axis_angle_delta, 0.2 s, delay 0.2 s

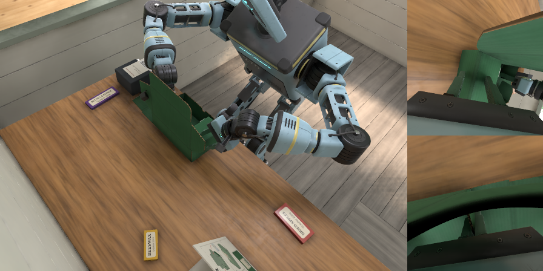R 569 -112 16, 9 0 -100, 1 -100 0, 3. L 564 126 84, 27 -55 -79, 1 -82 57, 45. Base. Camera 1018 525 939, -44 -40 -81, -73 67 7

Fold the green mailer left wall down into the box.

right position: -0.1 0.2 -1.8; rotation: 0.16 0.70 0.70 1.0; gripper: 0.0
left position: 0.0 -0.6 -3.6; rotation: 0.92 -0.37 0.15 28.9; gripper: 2.8
base: 0.0 0.0 0.0
